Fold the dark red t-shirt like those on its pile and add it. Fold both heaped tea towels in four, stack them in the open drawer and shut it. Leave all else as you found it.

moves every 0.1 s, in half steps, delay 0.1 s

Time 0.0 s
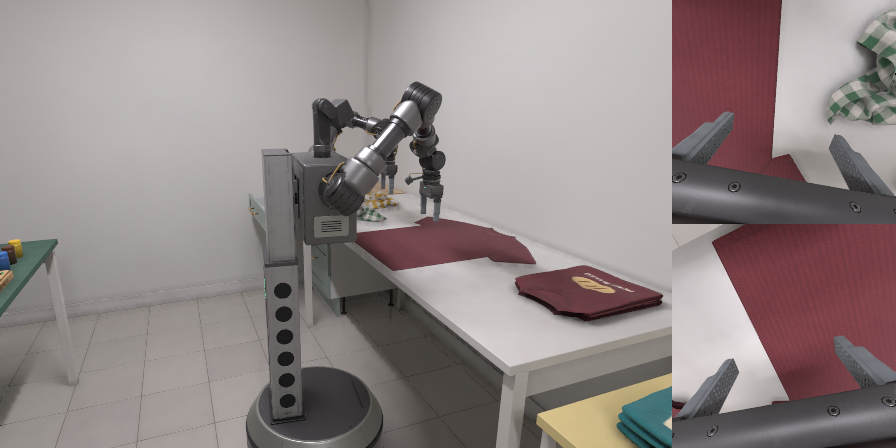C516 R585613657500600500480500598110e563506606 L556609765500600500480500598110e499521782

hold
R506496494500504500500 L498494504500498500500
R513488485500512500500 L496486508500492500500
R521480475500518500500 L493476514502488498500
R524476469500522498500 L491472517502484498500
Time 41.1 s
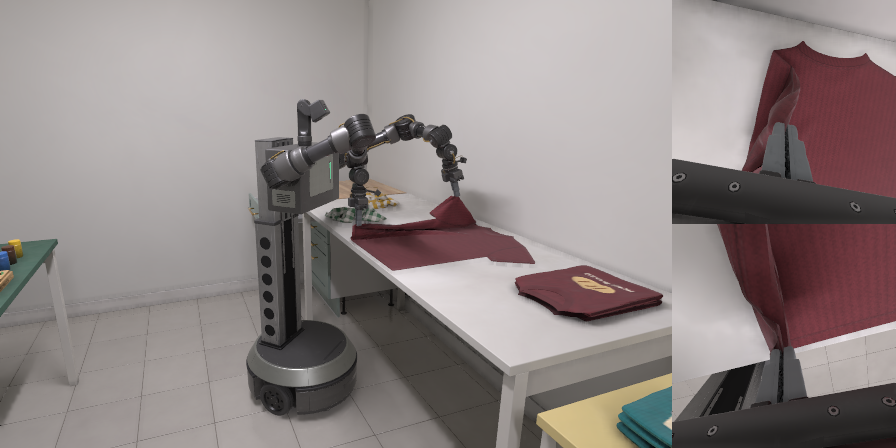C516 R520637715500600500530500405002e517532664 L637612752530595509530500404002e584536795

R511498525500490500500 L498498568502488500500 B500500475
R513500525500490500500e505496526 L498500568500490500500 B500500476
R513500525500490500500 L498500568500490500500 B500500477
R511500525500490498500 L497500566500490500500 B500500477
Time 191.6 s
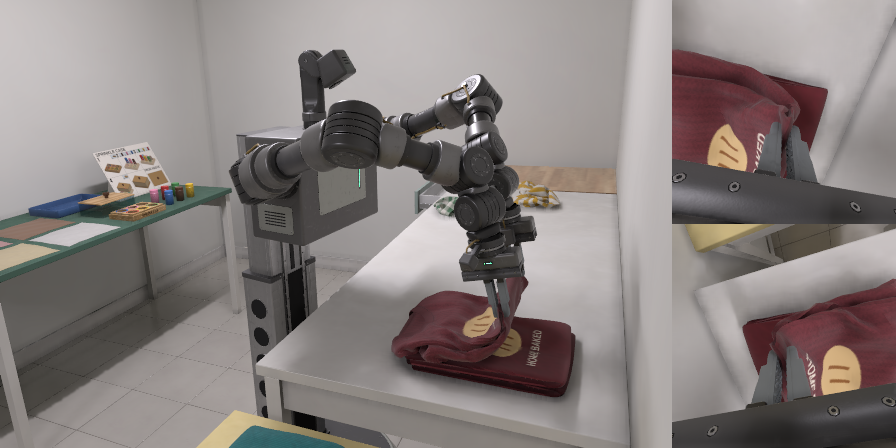C516 R577623499520597490412523542008e506531498 L600623549520597490588477458007e589527611

R528524487 L528522487
R532524486 L531526487
R532528486e524540506 L532528486e508542488
R532528486 L532528486e509548487
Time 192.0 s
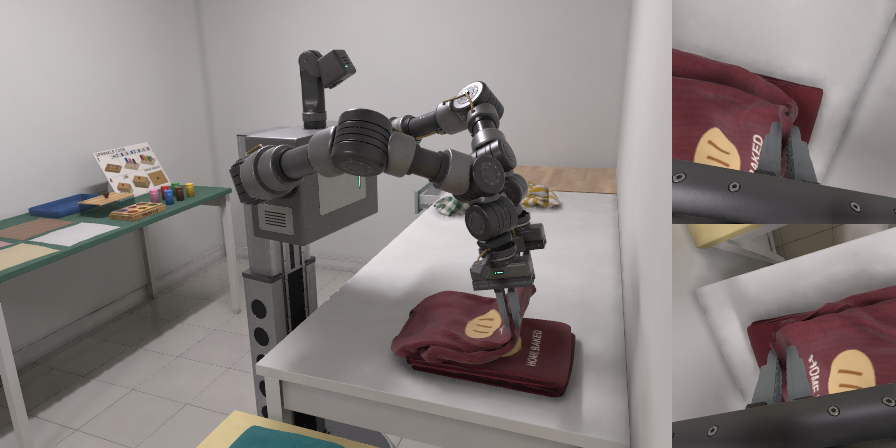C516 R582627497520598491412522542008e510534499 L605627546520597490588478458007e589531610

R535530486 L535530486e506546487
R536530484 L539532484e504546487
R539532484 L539532484e501548484
R537534483 L539532484e498552482
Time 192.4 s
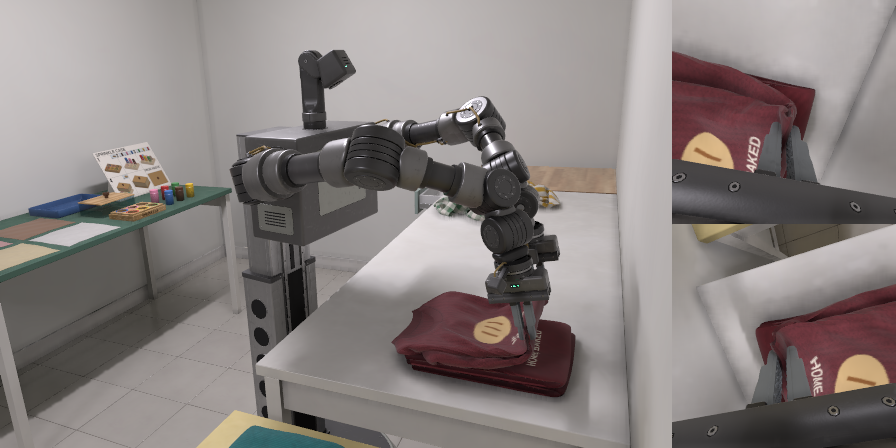C516 R590634493520598491412522542008e518544503 L613634543520597490588478458007e590543606

R539534484 L537532483e493552481
R537532483e539554535 L537532483500498500500e486552477
R536532484500500500500e540558542 L536532484501498501500e479558473
R533532484500500503500e544562550 L533532484e469562466
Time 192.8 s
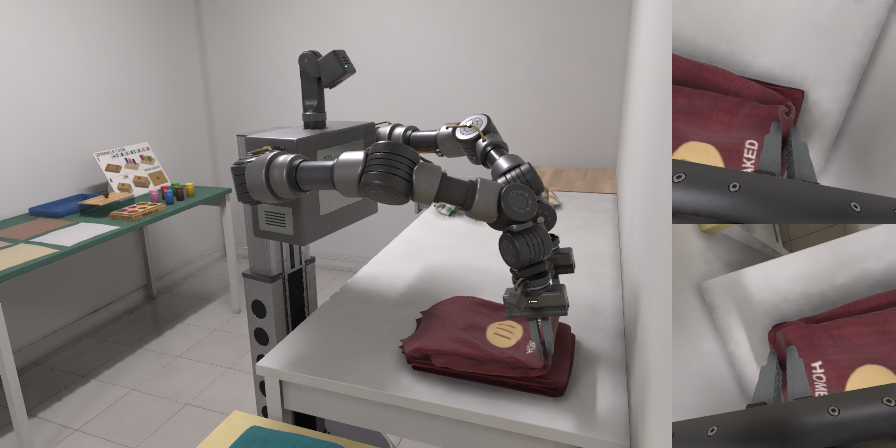C516 R596640490520598491412522542008e523551508 L620640540520598491588478459007e589551603

R531530487 L529532486501500501500
R526530489 L526532489
R521530489 L521530492
R515528492 L515528492
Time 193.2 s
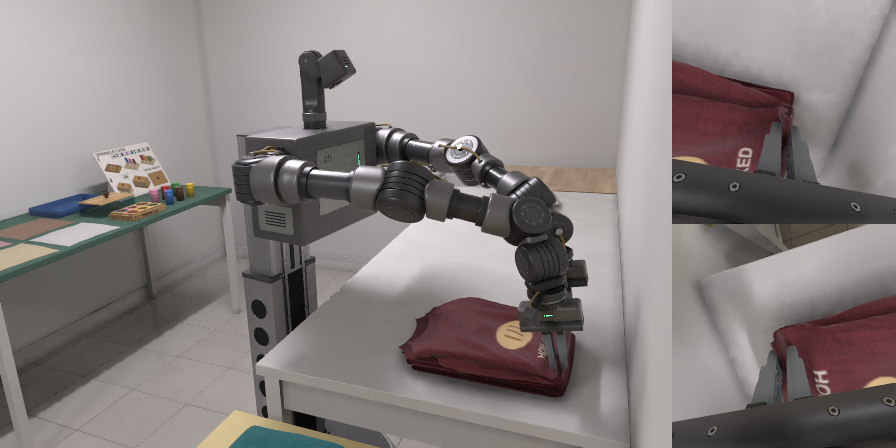C516 R602646487518598491411520542008e532563519 L625646537518598492589480458007e582563597

R510520495 L511518494e487522491
L507512495e497506500
R506512497 Le501502501
hold
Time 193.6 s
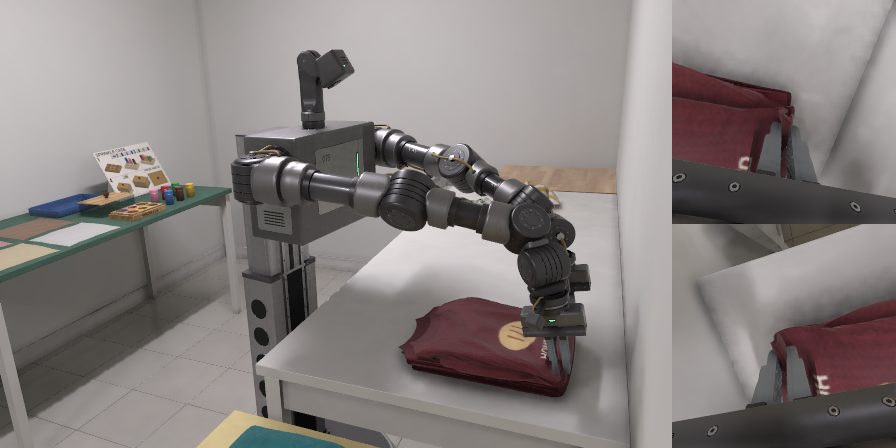C516 R603648487519598491411521541008e534569524 L626648537519598491588479458008e578568594

hold
hold
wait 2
R504504496500500497500 L506502500499500499500
R504496496498500496510 L506496500498500496510
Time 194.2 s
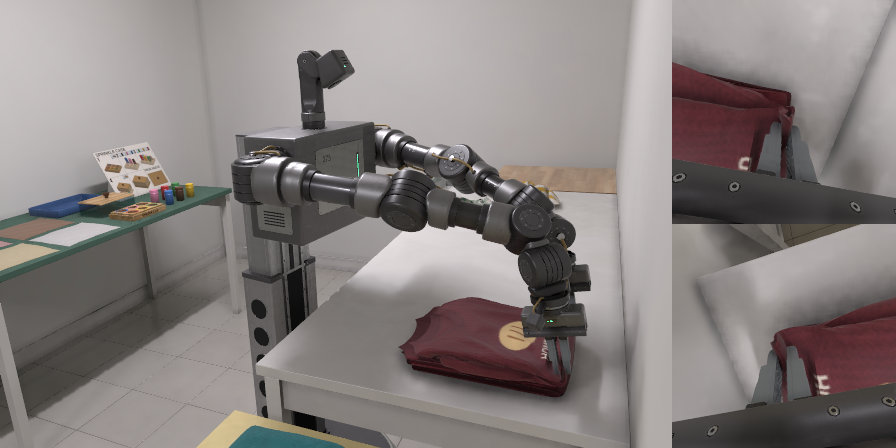C516 R603648487519598491411521541008e535569524 L626648536519598491589479458008e578568594

R507494495498500496500 L507494498498500496500
R506496497498500496526 L507494495497500494526
R504496498498500496500 L506494497497500494500
R503492497497500494519 L501492499497500494514
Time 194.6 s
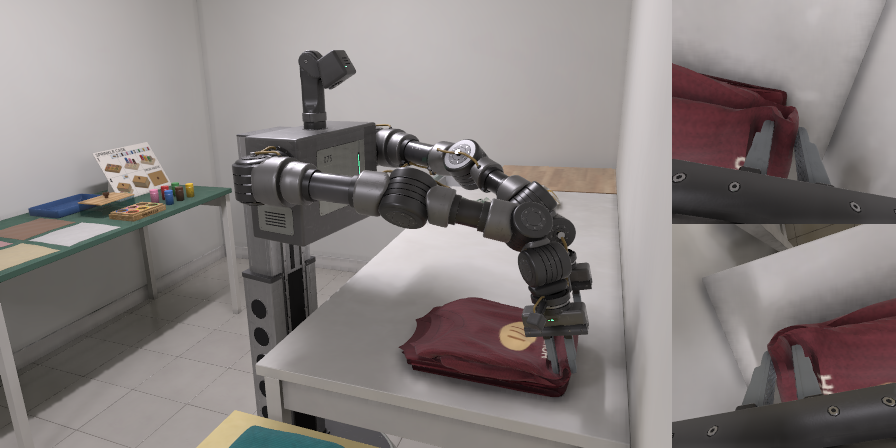C516 R604647486521597490412524541033e533565520 L628647536522597490588476458034e582564597

R503490500497500494500 L500490500498500496500
R501484499498500496500 L503486500498498496500
R500474500500500497500 L500474500
R499462501 L497464500
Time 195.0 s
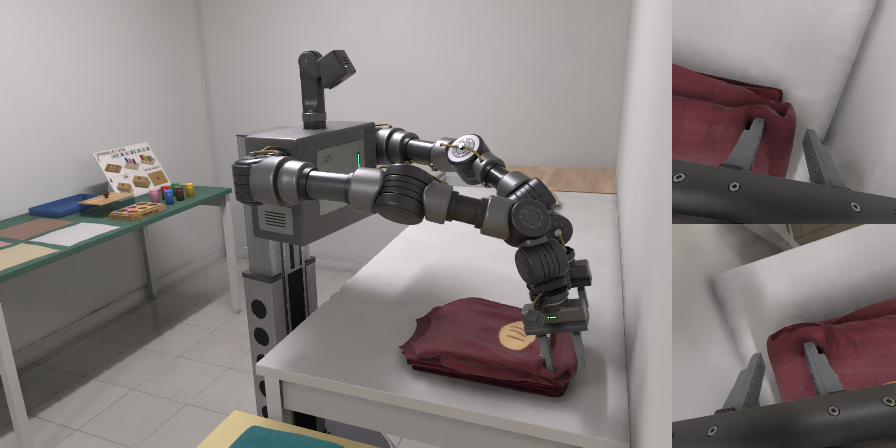C516 R605645486524596488413527541046e530562517 L628645536525596488587473459046e583561598

R496468502 L496470502
R496486502 L497486503
hold
hold
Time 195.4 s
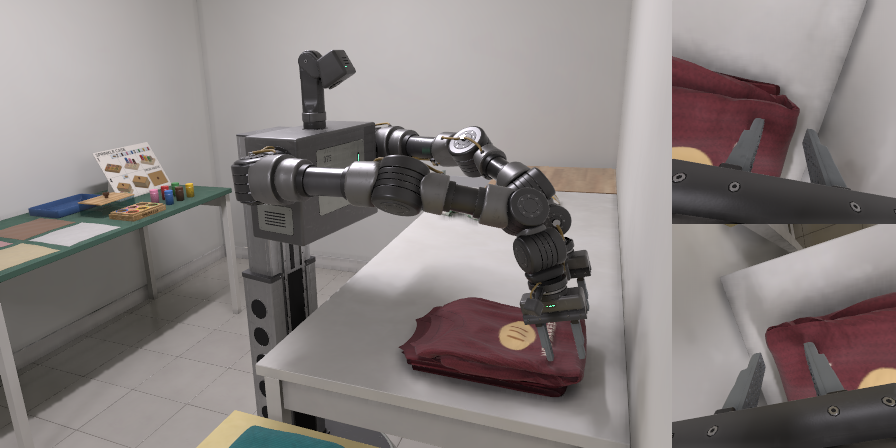C516 R604640486525596488413527541046e529559515 L627640536525596488587472459046e584558599

L501500499
hold
hold
L499500501
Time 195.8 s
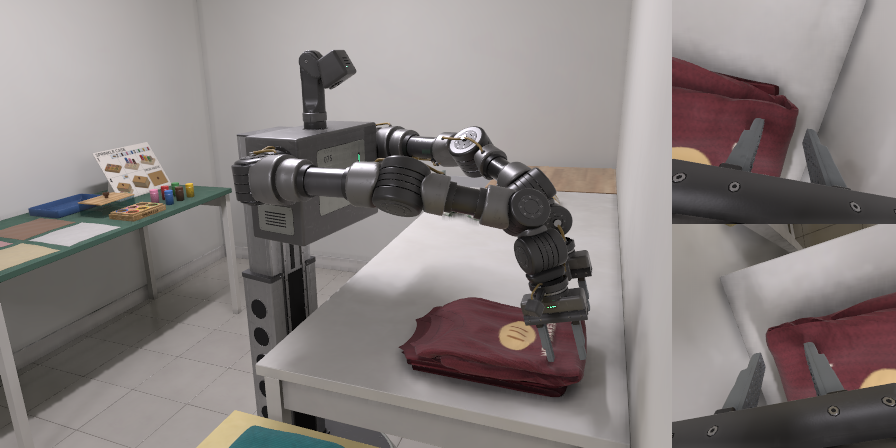C516 R604640486525596489413527541046e529559515 L628640536525596488587473460046e584558599

hold
hold
hold
R490472505500498500500 L492472509
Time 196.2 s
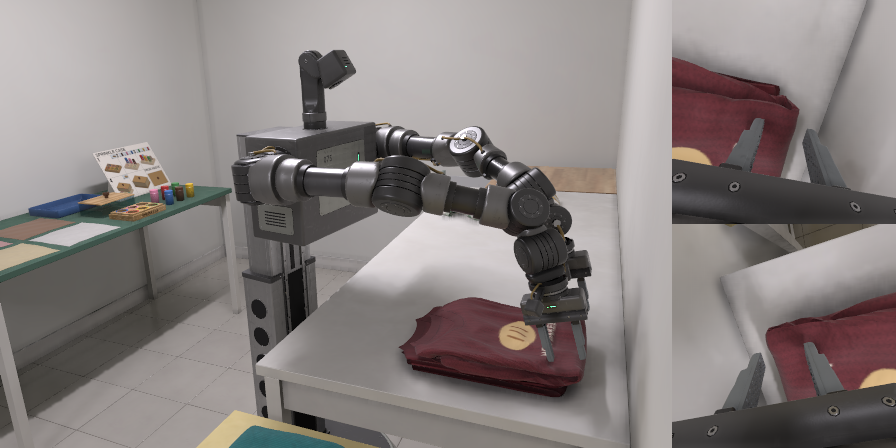C516 R604640486525596489413527541046e529559515 L628640536525596488587473459046e584558599

R481446509499496501500 L484446518501500501500
R469424513499496501500 L476424527
R461424519499494504500 L468426536502502504500
R456422519500492506500 L464424543502502504500
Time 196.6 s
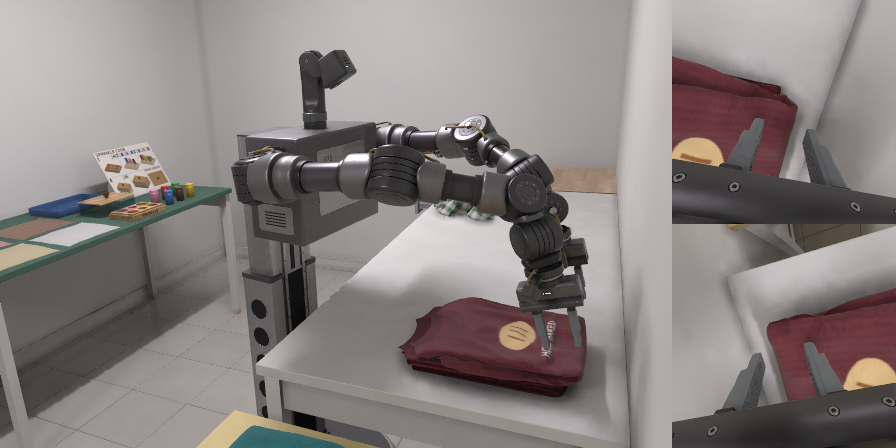C516 R601632488524596488412527539046e525551511 L625632539525596489587473459046e588549603

R450424522502490507500 L460426550503502506500
R444424523502488507500 L455428556503502506500
R439424523500488508500 L449428562505504507500e521430560
R436428523500486508500 L444432568505506507500e513422563
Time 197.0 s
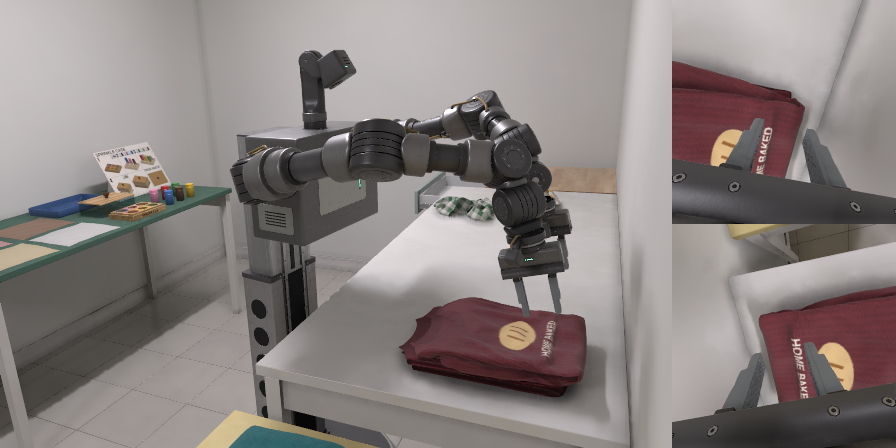C516 R590615492521597490408523532046e514534503 L616615550521597490587476457046e596532617

R433434523502486510500 L443438575506506508500e509426565
R433442523502486510500e451442488 L443448578506506508500e505430566
R435450522502486510500e453442492 L444456574505506510500e502436564
R439458520502488510500 L447464571506506508500e502448558
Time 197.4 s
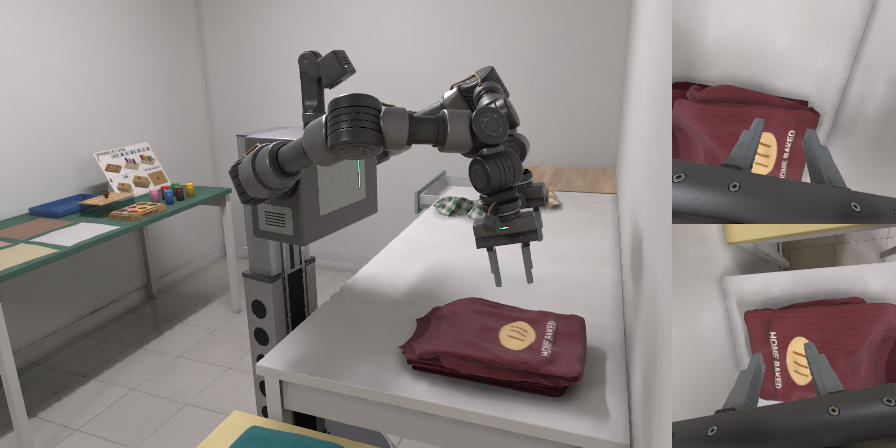C516 R577602497516598492404518524046e504523500 L606604564517598492586481453046e597518630

R446466518502488507500 L452472565505506507500e505466551
R465482512 L471486541
R486494504 L488496516
R500500500500500503500
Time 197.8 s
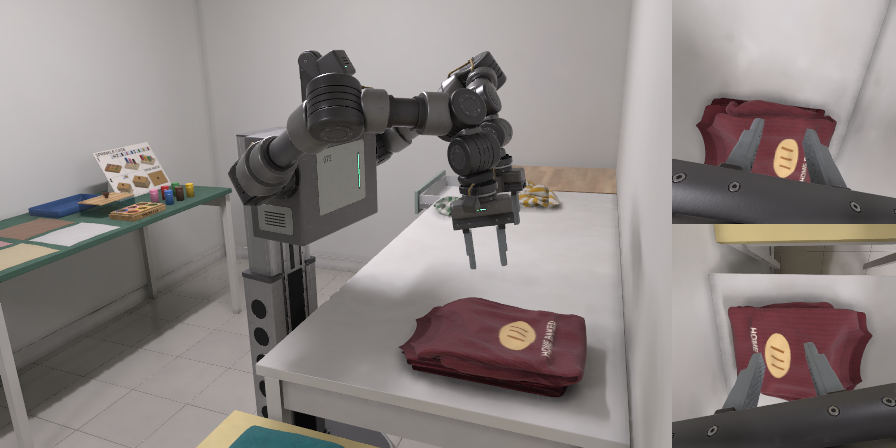C516 R569596500514599494403515517046e499519499 L598599574514599493585485450046e598513637

hold
L500502500501500501500
hold
L499498501
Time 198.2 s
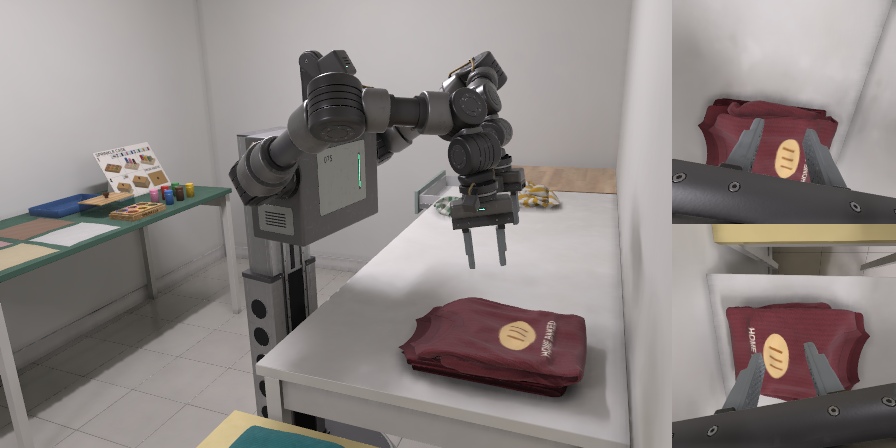C516 R569596500512599494402513517046e499518499 L598599574513599494585486450046e598513637

hold
R494512495501504501505 L500510500500498503506
R484532485504510504500 L496530502500496506500
R470552476506516508507 L492552503503494508512
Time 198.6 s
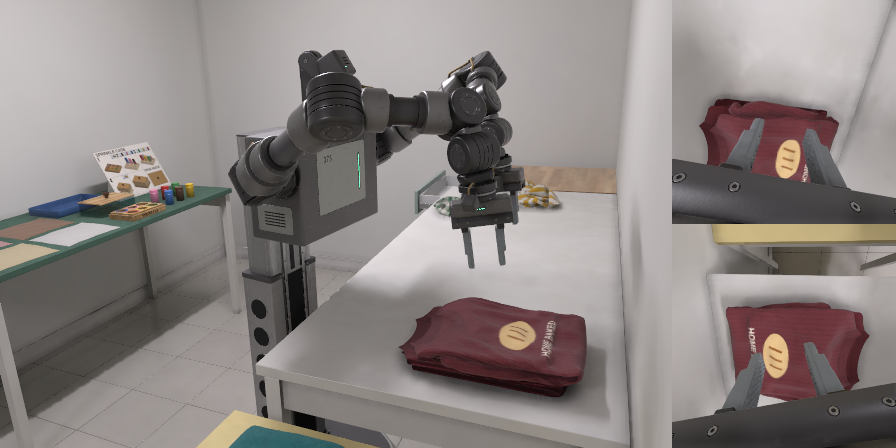C516 R568597500512599494403513519051e499520498 L598600575512599494586487451047e599515637

R462568471506518508500 L489568503505494510500
R460580469506520508507 L490580502505494510507
R457590470506522508500 L490588505505494510500e522558482
R461598475505520510504 L490594505505494510504e520562481
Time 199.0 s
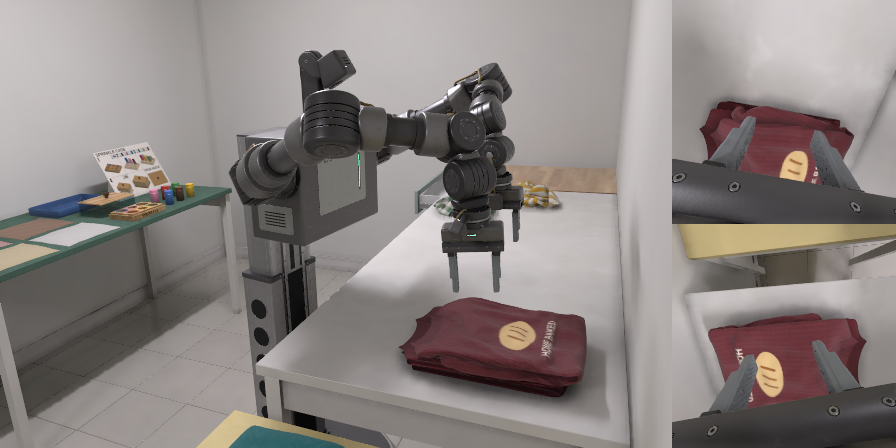C516 R561609495507600497405507530065e497527493 L596612575507600497588493454065e602522634

R465602482503516508500 L489598503503494508500e519564482
R471604487503512506500 L489600503502496507500e516568482
R480604493503508503500 L489600503
R486600498 L489594501
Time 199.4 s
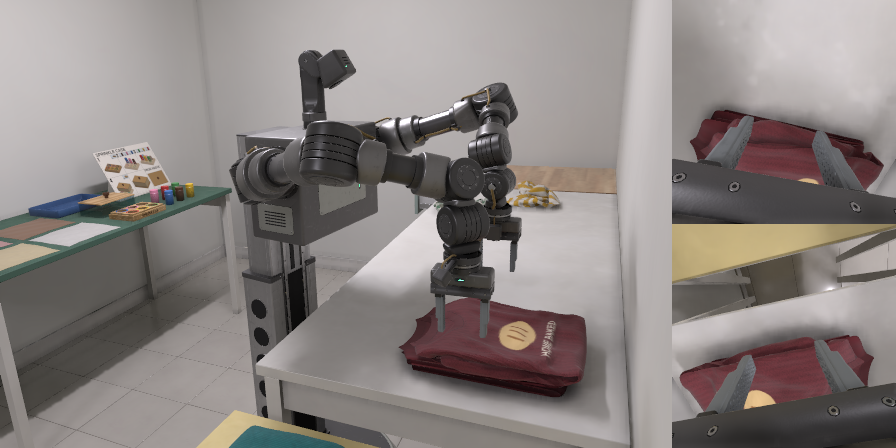C516 R554632490501600500409501542069e496542487 L594633576500600500590500457069e606538629

R490594502 L490588499500498500500
R492584503e508546497 L491578498
R494570503 L493566496
R497550503 L494546497
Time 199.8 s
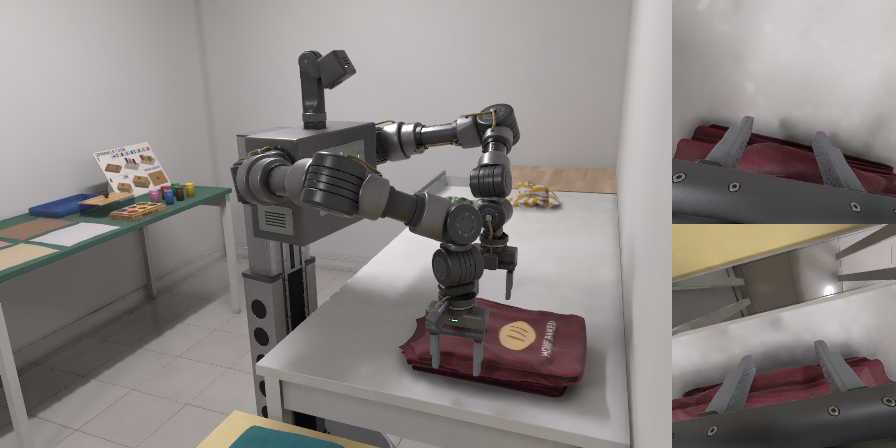C516 R552650491500600500410500543069e498552486 L592651576500600501591500458069e607551625

hold
R500506500 L500504500
L500498500
hold
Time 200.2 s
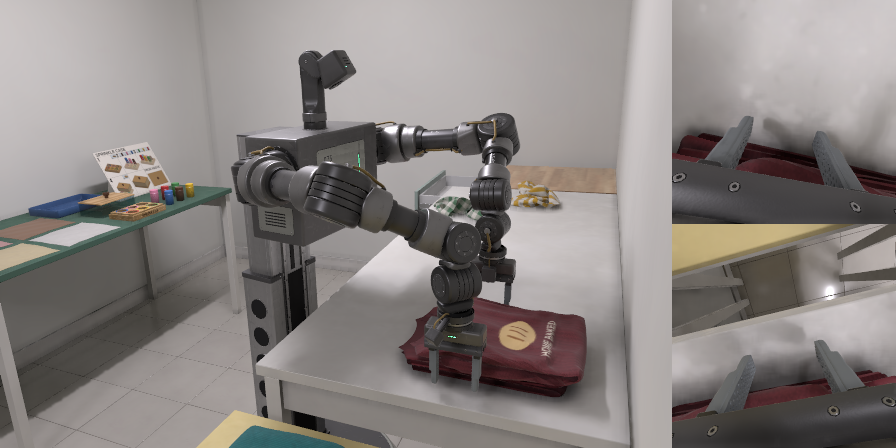C516 R552655491500600500410500543069e498555486 L591655575500600500591500458069e607553625

hold
hold
R502498504 L497498494
R503498511 L494498489
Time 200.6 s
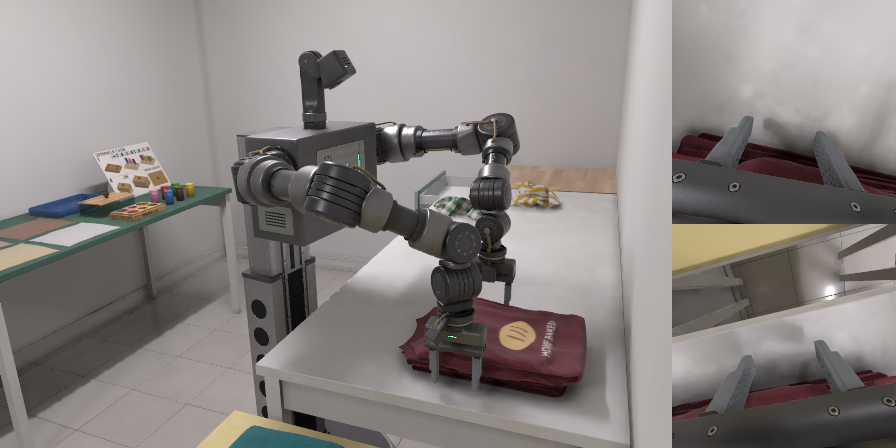C516 R552655491500600500410500543069e498555486 L591655575500600500591500458069e607553625

R507498517 L493498483
R507500517 L492500482
R508500518 L489500479
R508498518 L489498479e486496479
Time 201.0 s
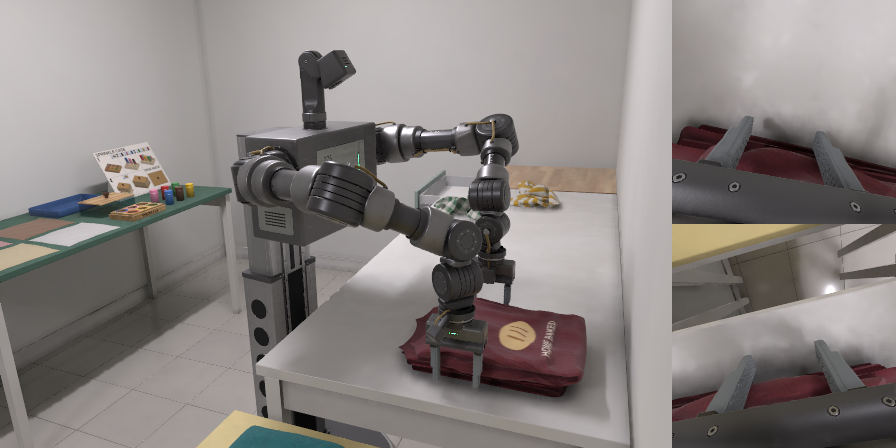C516 R553655494500600500410500543069e500555487 L590655572500600500591500458069e605553622

R508498518 L489498479e485494478
R507498517 L491498481
R507498517 L492498482
R506498514 L494498486
